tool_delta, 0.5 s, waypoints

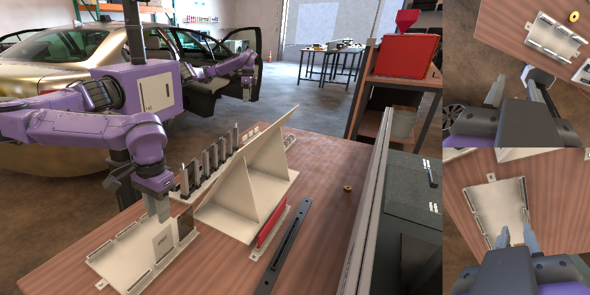R -156 407 454, 1 100 0, 83 -1 -56, 30. L 139 355 1302, 0 100 0, -33 0 -94, 46. Base. Camera 537, 0 45 89, 100 1 0

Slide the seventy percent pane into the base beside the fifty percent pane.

R483526510500500499500 L500500500 B500500500
